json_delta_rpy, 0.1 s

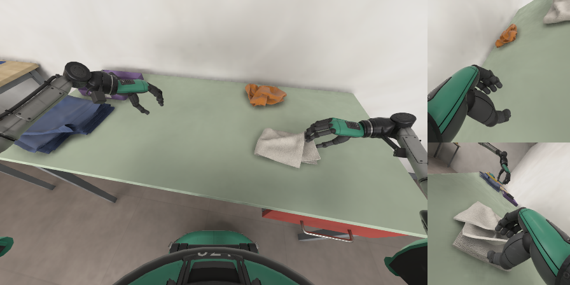R 467 -389 848, 10 49 -87, 18 85 50, 43, tips 15 18 124, 21 75 125, 4 75 125, -12 76 122, -27 77 109. L 578 235 929, 14 -21 -97, -56 79 -25, 47, tips 15 -16 124, 21 -78 126, 4 -78 125, -12 -79 121, -28 -80 109. Base. Head 0 46. Camera 133 0 1288, 60 0 -80, 0 -100 0

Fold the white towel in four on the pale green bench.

{"right": {"position": {"x": -0.3, "y": -2.1, "z": 0.9}, "grip": 0.44}}
